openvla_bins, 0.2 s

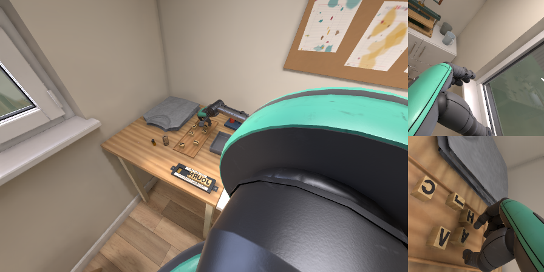R 12 -81 898, 21 48 85, -76 -47 45, 24, tips 15 20 124, 15 74 125, 6 44 74, -10 40 66, -22 39 60. L -532 136 -195, -90 -11 43, 36 -72 59, 96, tips 15 12 123, 21 -106 124, 4 -106 125, -13 -107 122, -28 -104 102. Base. Head -52 42. Camera 607, 3 -73 -68

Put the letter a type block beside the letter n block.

127 135 134 128 127 127 55 127 128 128 127 128 128 128 128 128 128 128 128 128 128 129 128 128 128 128 128 128 255 128 128 128 128 128 128 128 128 128 128 128 128 128 128 128 128 128 128 128 128
